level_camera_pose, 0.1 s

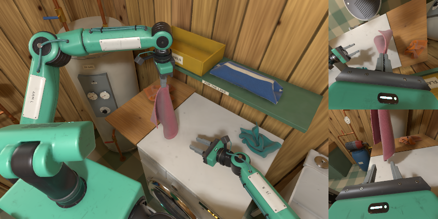R 121 746 448, -73 29 62, 65 1 76, 42. L -19 515 597, -1 100 0, -29 0 96, 2. Base. Camera 899, -2 75 66, 100 3 0
R530687362427529562565501576042 L495629399499600500471500596002 B500500500

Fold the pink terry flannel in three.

R529687362427526563565501576042 L495628399499600500462500592001
